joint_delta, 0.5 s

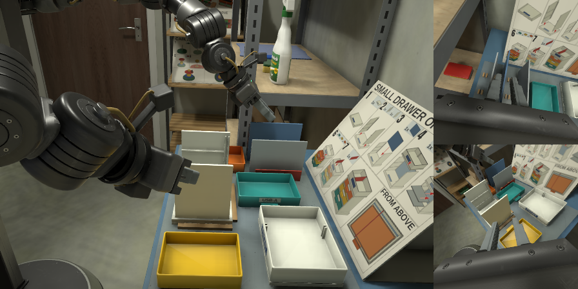R joints 73 46 -65 84 -54 15 -119, 656 -212 1063, 33 74 -59, 91 -40 0, 30. L joints 98 13 -124 66 -44 -21 -26, 795 204 1010, 70 11 -71, 16 -99 0, 20. Torso joints 791. Base. Camera 766 -617 1332, -12 88 -46, 99 16 4

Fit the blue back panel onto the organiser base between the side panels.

R500500500501500500500500 L452481497422538514459500
